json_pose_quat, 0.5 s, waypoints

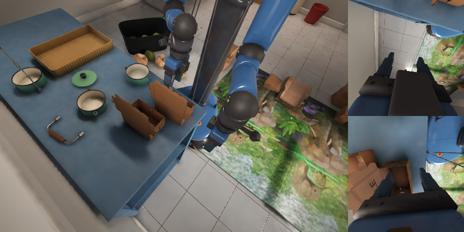R 380 39 107, 13 1 -99, -99 -6 -13, 70. L 470 312 74, 0 -1 -100, -100 -7 0, 64. Base. Camera 768 309 593, -46 -27 -85, -64 76 10
{"right": {"position": [0.380, 0.039, 0.107], "rotation": [0.050, -0.727, 0.684, -0.045], "gripper": 0.070}, "left": {"position": [0.470, 0.312, 0.074], "rotation": [0.003, 0.731, -0.682, 0.002], "gripper": 0.064}, "base": [0.000, 0.000, 0.000]}

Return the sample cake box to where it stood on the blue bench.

{"right": {"position": [0.380, -0.037, 0.122], "rotation": [0.084, -0.726, 0.677, -0.081]}, "left": {"rotation": [0.002, 0.731, -0.682, 0.002]}}
